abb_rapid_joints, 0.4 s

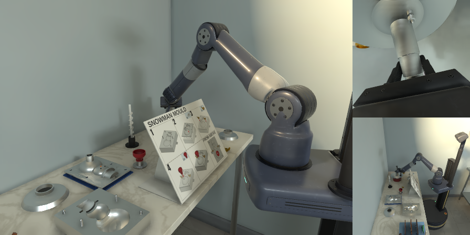R joints 37 61 70 -101 33 124, 543 -507 181, 23 -84 -48, 97 26 1, 48. Torso joints 581. Base. Camera 256 714 504, 19 -94 -29, -98 -20 0
MoveAbsJ [36.5,61.5,70.4,-100.6,33.3,124.3], vmax, fine, tool0;
g_MoveTo 47.8;
Set_torso [581.3];
Set_base [0.0,0.0,0.0];

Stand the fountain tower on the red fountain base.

MoveAbsJ [36.4,62.2,70.5,-102.2,33.7,125.9], vmax, fine, tool0;
g_MoveTo 37.9;
Set_base [-0.1,0.1,0.0];
